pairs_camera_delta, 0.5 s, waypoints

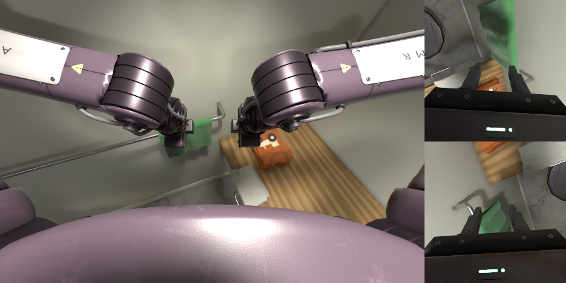R 96 -30 470, 0 12 99, 0 99 -12, 50. L -95 -27 469, 0 12 99, 0 -99 12, 50. Base. Head 0 58. Camera 1235, 0 -53 -85

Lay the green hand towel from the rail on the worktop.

R: position x=-1 y=+0 z=-1 rotation rx=-0.4 ry=+0.0 rz=+0.0 | L: position x=-1 y=+0 z=+0 rotation rx=-0.1 ry=+0.0 rz=-0.4 | base forward=+37 left=-23 turn_left=+13.8
